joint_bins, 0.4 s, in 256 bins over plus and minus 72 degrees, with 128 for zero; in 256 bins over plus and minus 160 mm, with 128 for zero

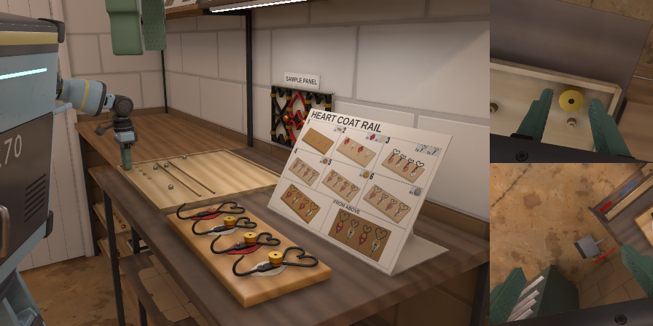R joints 147 57 -101 98 -60 113 -135, 380 -335 458, 0 0 -100, 0 100 0, 110. L joints 109 124 -116 87 87 -69 -9, 77 735 33, 1 0 -100, -45 89 0, 42. Torso joints 502. Base. Camera 453 -714 457, 3 96 -29, 100 -4 -2

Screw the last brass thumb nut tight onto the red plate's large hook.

128 128 128 128 128 128 128 255 128 127 126 127 128 129 128 98 128 128 128 128
